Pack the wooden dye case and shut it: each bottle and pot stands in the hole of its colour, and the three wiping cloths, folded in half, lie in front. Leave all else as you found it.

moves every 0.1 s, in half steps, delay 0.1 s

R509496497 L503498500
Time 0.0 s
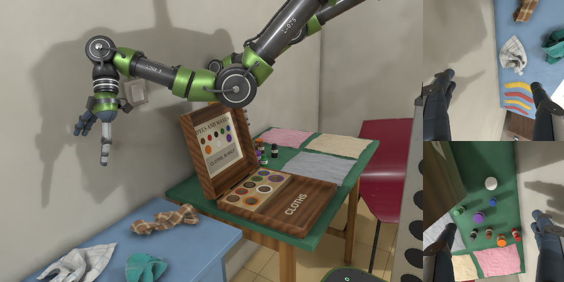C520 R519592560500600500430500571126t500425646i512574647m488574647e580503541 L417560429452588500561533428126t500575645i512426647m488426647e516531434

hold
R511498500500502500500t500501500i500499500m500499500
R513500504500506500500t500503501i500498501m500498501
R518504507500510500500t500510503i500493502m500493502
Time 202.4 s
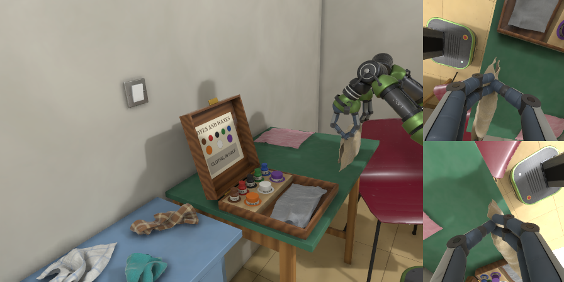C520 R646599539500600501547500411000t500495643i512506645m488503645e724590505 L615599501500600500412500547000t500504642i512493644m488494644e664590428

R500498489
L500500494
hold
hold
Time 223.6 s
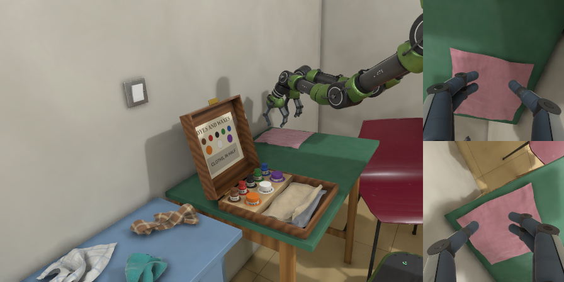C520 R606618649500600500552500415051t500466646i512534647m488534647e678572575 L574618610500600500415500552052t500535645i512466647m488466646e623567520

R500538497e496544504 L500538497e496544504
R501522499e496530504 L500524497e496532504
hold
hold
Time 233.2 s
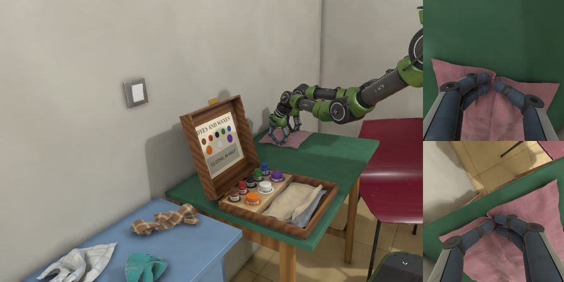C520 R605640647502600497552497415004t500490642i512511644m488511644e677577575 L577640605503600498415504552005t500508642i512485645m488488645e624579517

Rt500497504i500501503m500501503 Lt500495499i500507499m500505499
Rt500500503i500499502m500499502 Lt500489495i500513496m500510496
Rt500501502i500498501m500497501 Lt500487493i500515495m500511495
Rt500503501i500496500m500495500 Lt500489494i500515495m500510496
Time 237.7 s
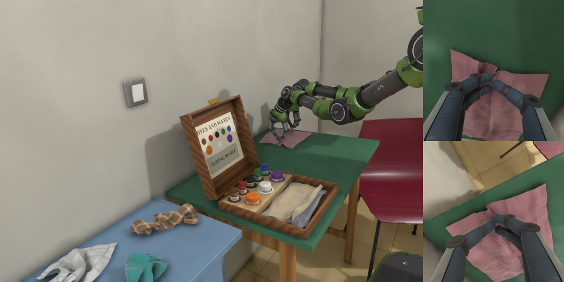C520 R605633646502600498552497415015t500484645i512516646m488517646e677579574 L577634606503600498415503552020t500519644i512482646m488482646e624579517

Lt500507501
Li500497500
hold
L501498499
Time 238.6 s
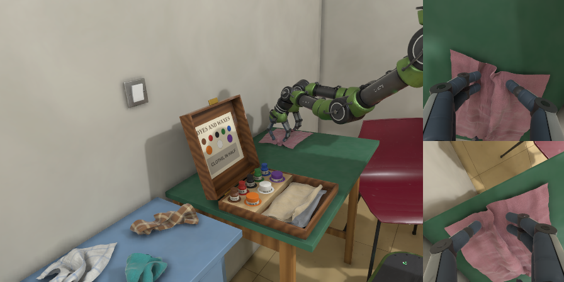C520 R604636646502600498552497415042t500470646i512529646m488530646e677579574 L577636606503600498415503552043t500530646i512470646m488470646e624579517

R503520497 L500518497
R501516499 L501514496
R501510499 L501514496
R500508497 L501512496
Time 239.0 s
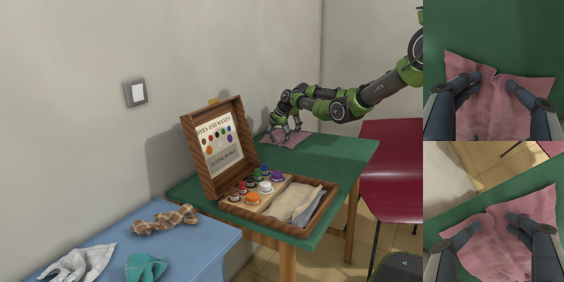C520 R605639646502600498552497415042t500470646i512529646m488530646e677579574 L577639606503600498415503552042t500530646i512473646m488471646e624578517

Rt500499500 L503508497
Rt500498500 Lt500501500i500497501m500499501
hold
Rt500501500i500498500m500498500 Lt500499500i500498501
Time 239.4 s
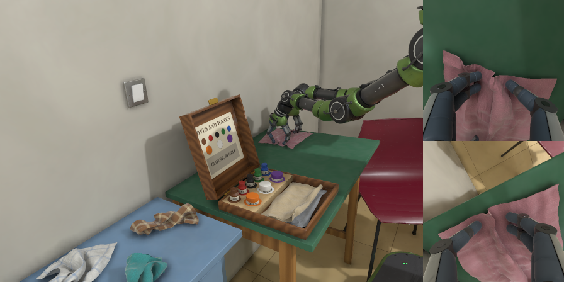C520 R605639646501600498552498415042t500471645i512529646m488530646e677579574 L577639606503600498415503552042t500530645i512471646m488471647e624578518

Rt500505499i500496499m500496499 Lt500492498i500505499m500505499
Rt500501500i500498500m500498500 Lt500485496i500511497m500511497
Rt500507499i500495499m500495499 L503506497t500480494i500515496m500515496
Rt500514497i500490498m500491498 Lt500485496i500511498m500510498
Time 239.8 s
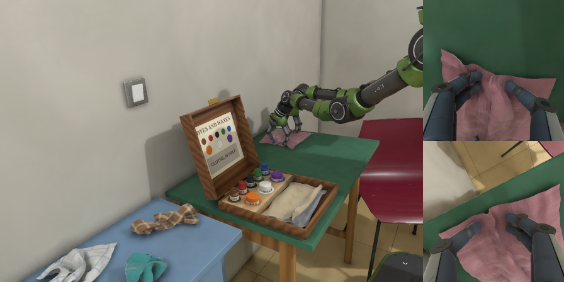C520 R604640646501600498552498415038t500472645i512527646m488527646e677579574 L577640606502600499415503552029t500523643i512477645m488477645e624578517

Rt500501501i500499501m500499501 Lt500492498m500506499
Rt500504500i500497500m500497500 Lt500500502i500502501m500502501
Rt500496502i500502502m500501502 Lt500502502i500501501m500500501
Rm500500501 Lt500506503i500497502m500496502
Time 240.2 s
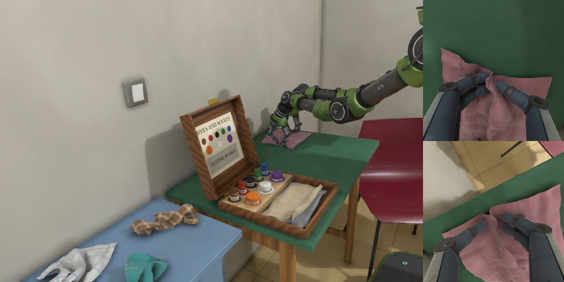C520 R604640646501600498552498415028t500478644i512522646m488523646e677579574 L578640606503600498415503552011t500512641i512484644m488485644e624578517

Lt500510503i500493502m500493502
Ri500501500 Lt500511503i500492502m500492502
Rt500496502 Lt500512504i500492502
Lt500511503i500493501m500495501
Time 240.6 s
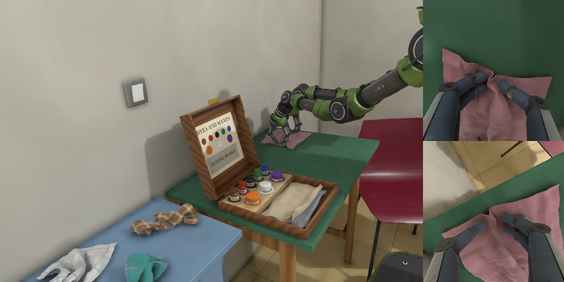C520 R605640646502600498552498415029t500477645i512523647m488523647e677579574 L578640606503600498415503552022t500518643i512480646m488479646e624578518

R501504499t500501500i500497499m500497499 Lt500509503i500497501m500499501
Rt500508498i500492498m500492498 Li500500501m500501501
Rt500513495i500488496m500488496 Lt500500501i500503499m500503499
Rt500499501i500501501m500501501 Lt500494499i500508498m500507498
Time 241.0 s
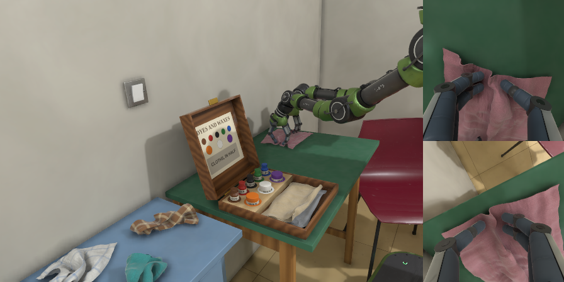C520 R604640646501600498552498415023t500479645i512519646m488519646e677578574 L578639606503600498415503552027t500520644i512476647m488477647e624578517

Lt500490497i500511497m500510497
Rt500491503 Lt500493498i500507498m500506498
Rt500491503i500505501 Lt500506502i500497501m500497501
Rt500491503m500503501 Lt500511503i500494502m500494502
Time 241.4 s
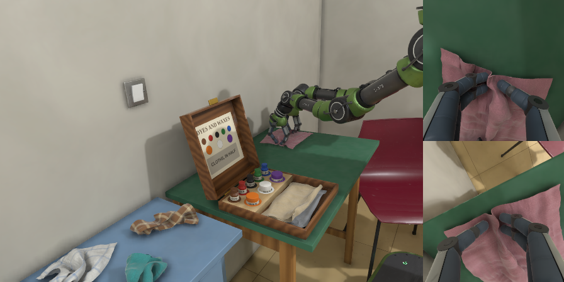C520 R604640646502600498552497415021t500482644i512519646m488520646e677579574 L577640606503600498415503552012t500513643i512485644m488485645e624578518

Rt500496502i500500501m500500501 Lt500510504i500496502m500496502
Rt500498501i500499500m500499500 Lt500510503
Rt500503499i500495499m500495498 Lt500509503i500500501
Rt500508497i500492497m500492497 Lt500509503
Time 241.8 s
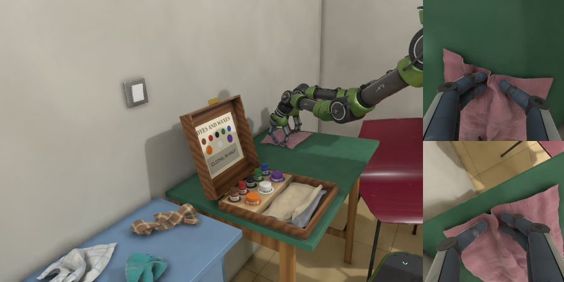C520 R605639646502600498552497415023t500481645i512521647m488521647e677578574 L578639606503600498415503552020t500518644i512480646m488480647e624578517

Rt500506498i500494498m500494498 Lt500510503
Rt500504499i500498499
Rt500503500i500499500m500498500 Lt500506502i500501500
Rt500507498i500495499m500495499 Lt500496499i500506498m500505498
Rt500509497i500494498m500494498 Lt500489496i500511497m500511497
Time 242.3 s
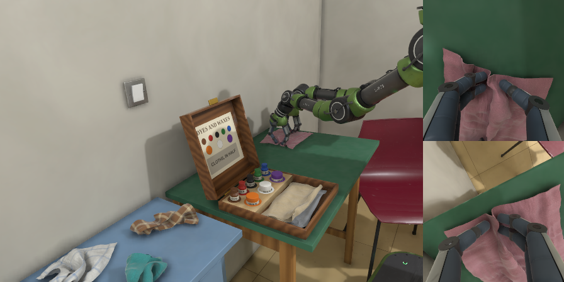C520 R605640646502600498552497415011t500486643i512515645m488514645e677578574 L578639606503600498415503552021t500518645i512480647m488480647e624578517

Rt500506498i500495499m500496499 Lt500484493i500514495m500514495
Rt500501500i500499500m500498500 Lt500487495m500510497
Rt500497502i500501501m500501501 Lt500495499i500505499m500504499
Rt500496503i500502502 Lt500501502i500501501m500500501
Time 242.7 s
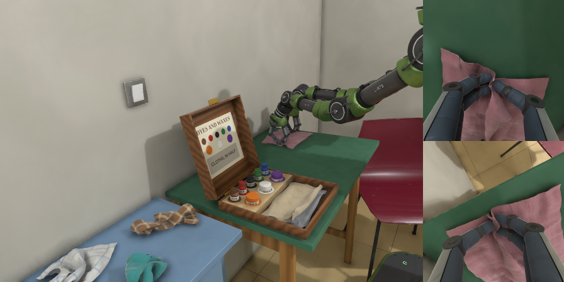C520 R605640646502600497552497415002t500491642i512511644m488510644e677579574 L578640606503600498415503552000t500507641i512490644m488490644e624578517

Rt500496502m500502501 Lt500502502i500500501
Rt500495503i500503502m500503502 Lt500502502m500499501
Rt500499503i500499502m500499502 Lt500496499i500504499m500504499
Lt500489495i500509497m500509497
Rt500501502i500497501m500497501 Lt500486493i500512495m500512495
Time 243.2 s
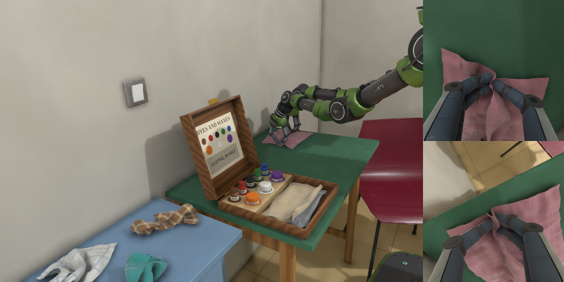C520 R605640646502600498552497415004t500491645i512511646m488512646e677578574 L578640606503600498415503552000t500507642i512491644m488491644e624578518

Rt500503501i500495500m500495500
Rt500504501i500494500m500495500
Rt500505500i500494500m500495500 Li500512495m500510496
Rt500500499i500494500m500494500
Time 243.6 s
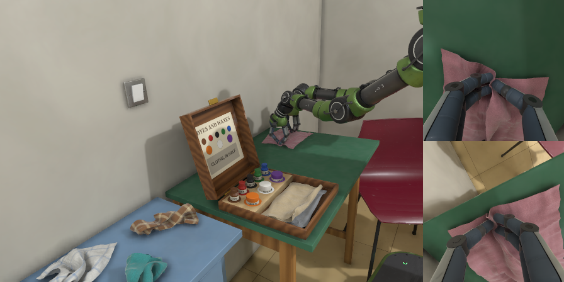C520 R604639646501600498552498415000t500492646i512508648m488508647e677578574 L578640606503600498415504552000t500506642i512491644m488492644e624578518

Rt500500499i500493499m500494499
Ri500497499m500493499
Rt500510496i500492496m500493496
Rt500518491i500487493m500489493
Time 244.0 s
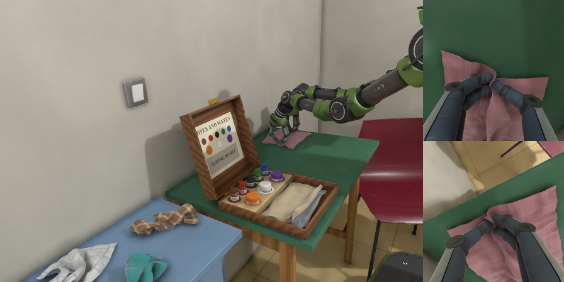C520 R605639646502600498552497415000t500491646i512505647m488504647e677578574 L578640606503600498415503552000t500506642i512491644m488492644e624578518

Rt500524488i500482491m500484491
Rt500523488i500483491
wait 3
R503500494 L500496497
R503496494 L500492497501500501500
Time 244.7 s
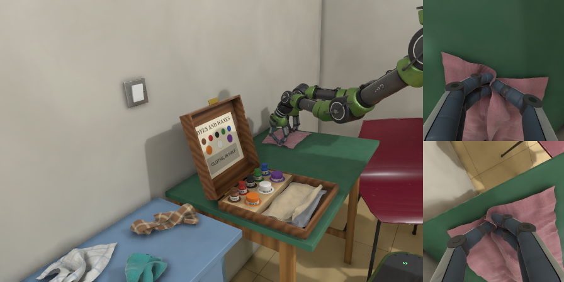C520 R604639646502600498552497415000t500493645i512505647m488504646e677578574 L578640606503600498415503552000t500506642i512491644m488492644e624578518

R504490496 L500488497
R503484497501500501500 L500482497t500488494
R503478497 L501478499501500501500m500510496
R503476497 L501476499503500503500i500511496
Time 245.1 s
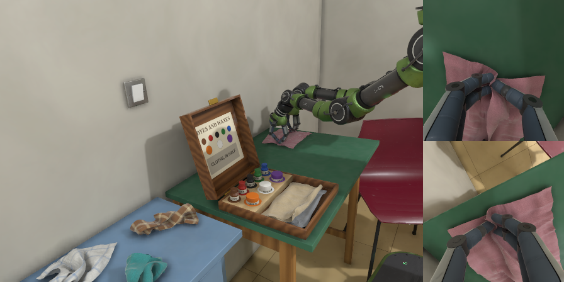C520 R605638646501600498552498415000t500493645i512505647m488504646e678580573 L577637606502600499415502552000t500506642i512492644m488492644e624579517

R503474497501500501500 L500476497t500488494
R503472497 L500474497
R503470497 L500472497t500487494i500511495m500511495
R504468496503500500500 L500468497
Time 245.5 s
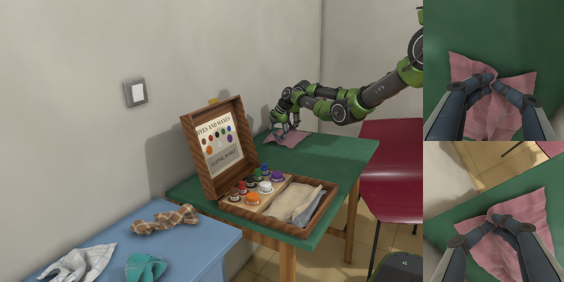C520 R605633646501600499552498415000t500493645i512505647m488504646e678581573 L577634606501600500415501552000t500506642i512493644m488493644e625580516

R504466496 L500466497
R504464496 L500462497
R504462496 L500462497i500512495
R504462496 L499462499
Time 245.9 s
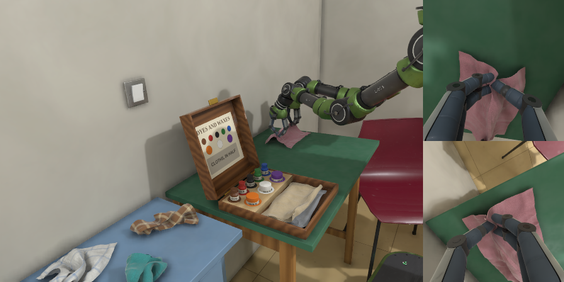C520 R606628645501600500552499415000t500493645i512505647m488504646e679581572 L577628606501600500415501552000t500505642i512493644m488492645e624579517

R504468496 L500468497
R504474496 L500476497t500487493
L500484497
L500492497
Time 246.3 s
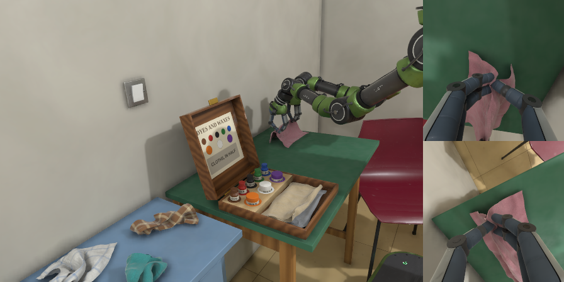C520 R606623645501600500552499415000t500493645i512505647m488504646e679581573 L577623606501600500415501552000t500505642i512493645m488492645e624579517

hold
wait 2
R501496499
R501488499e497486503 L501490499e500488503
R501474499e497472503 L501476499e500472503
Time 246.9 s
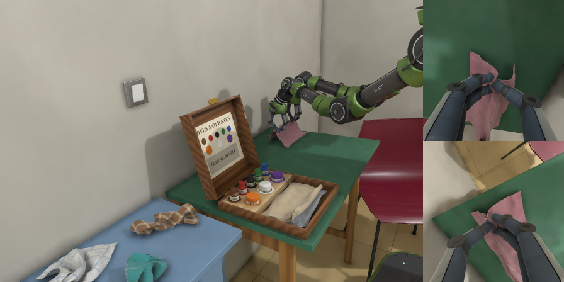C520 R606623645501600500552499415000t500493645i512505647m488504646e678581573 L577623606501600500415501552000t500505642i512493645m488492645e624578517

R500456497e497456503 L501456499e499456504
R501440496e497446503 L501440496e499446504
R501436496e497442503 L501436496e499442504
R501438499e497440503 L501438496e499442504
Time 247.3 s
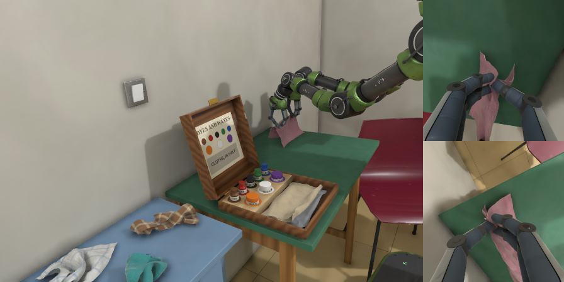C520 R606614645501600500552499415000t500493645i512505647m488504646e678574573 L577614606501600500415501552000t500505642i512493645m488492645e624571517

R501446499e499442504 L500446497e499442504
R501448499e499442504 L500446497e499444504
R500448497e497444503 L500448497e499444504
R500448497e497444503 L500448497e500444503
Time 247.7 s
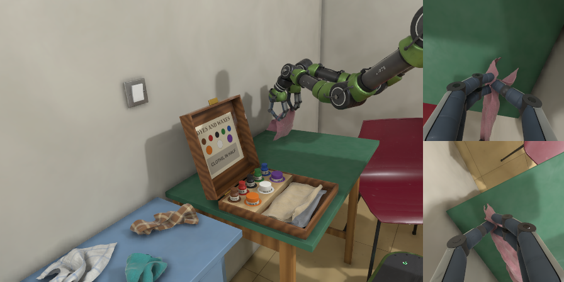C520 R606605645501600500552499415000t500493645i512505647m488504646e678565573 L577605606501600500415501552000t500505642i512493645m488492645e624562517

R500450497e497444503 L500452497e500444503
R501460499e500446503 L500460497e499446501
R501476499e500460503 Le499462501
hold
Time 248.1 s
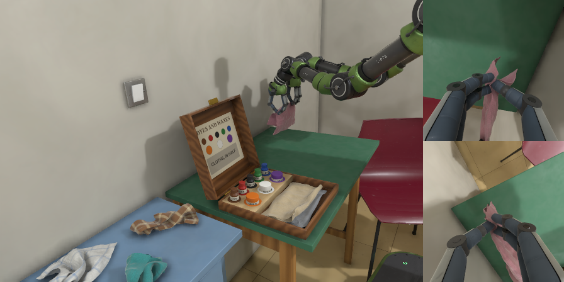C520 R606598645501600500552499415000t500493645i512505647m488504646e678556573 L577598606501600500415501552000t500505642i512493645m488492645e624554517

hold
hold
R501496496 L501496499
hold
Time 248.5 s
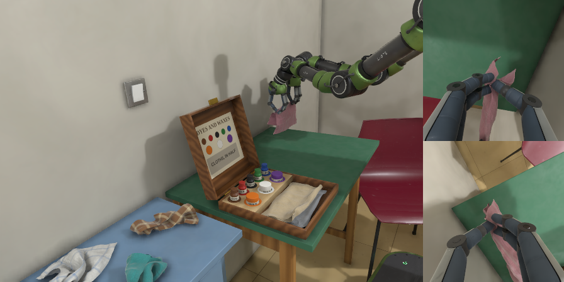C520 R606598645501600500552499415000t500493645i512505647m488504646e678556573 L577598606501600500415501552000t500505642i512493645m488492645e624554517

hold
hold
hold
R501498496 L503498494
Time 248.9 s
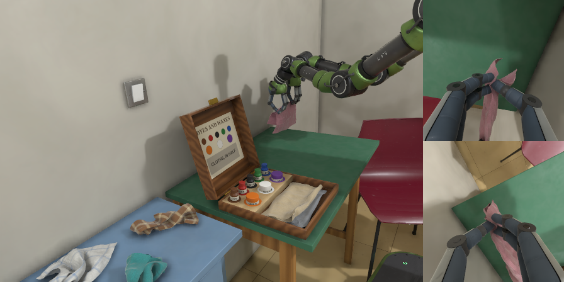C520 R606598645501600500552499415000t500493645i512505647m488504646e679556572 L577598606501600500415501552000t500505642i512493645m488492645e624554517

R504498493 L504498490
R509496486 L507498485
R512496478 L510496479
R516496471 L512496472
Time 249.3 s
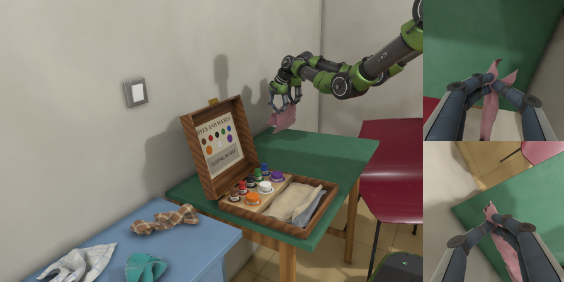C520 R607598643501600500552499415000t500493645i512505647m488504646e679558571 L578598605501600500415501552000t500505642i512493645m488492645e625556516

R519496462500502500500 L515496466501502501500
R523498455 L519498456
R526496449500504500500 L522498451500502500500
R531498442 L525498445
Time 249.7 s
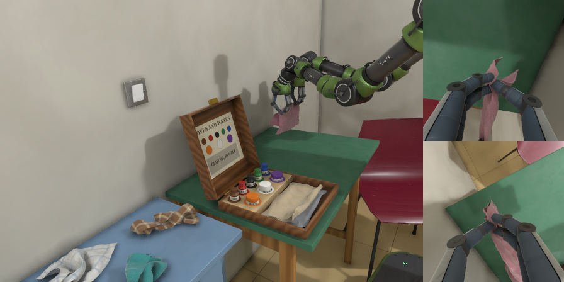C520 R610598637500600500551500414000t500493645i512505647m488504646e683564567 L581598598501600500415500553000t500505642i512493645m488492645e627563510

R532498438500504500500 L526498444497502500500
R533498437 L529498441
R533496437500504500500 L529496441500504500500
R535496435 L528496440
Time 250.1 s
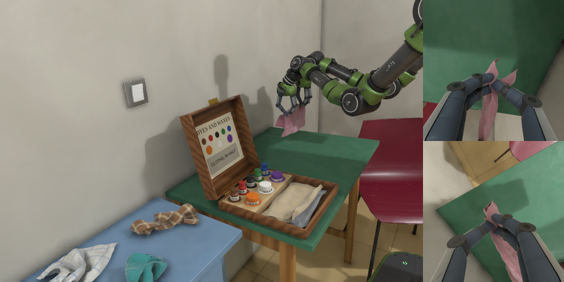C520 R616598627500600500550500413000t500493645i512505647m488504646e688571560 L585598589500600500416500554000t500505642i512493645m488492645e630570503

R535498435499504499500 L528498440500504500500
R535498435 L528498440
R532498435499504499500 L529498441
R533498437 L528498442499502499500
